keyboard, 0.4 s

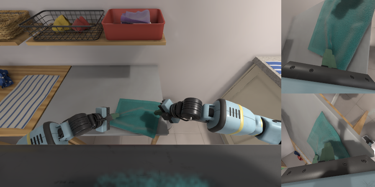R 88 534 283, -53 78 33, 60 63 -50, 0. L -135 558 280, 50 68 54, 1 61 -79, 0. Base. Head 0 52. Camera 582, 0 79 62, 100 0 0

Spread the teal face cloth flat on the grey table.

L> d1 s14 q1
